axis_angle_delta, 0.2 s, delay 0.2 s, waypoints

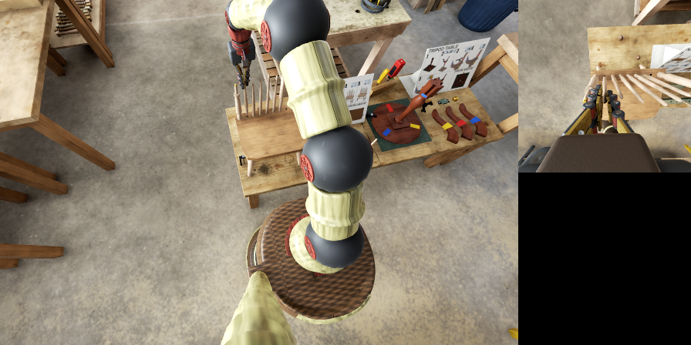R 726 81 490, -1 0 -100, 1 -100 0, 7. Base. Camera 35 180 1235, 35 -8 -93, -23 -97 0

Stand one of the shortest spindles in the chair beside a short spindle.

position: 0.0 -0.1 -3.1; rotation: -0.12 -0.53 -0.84 0.7; gripper: 0.5
base: 0.0 0.0 0.0
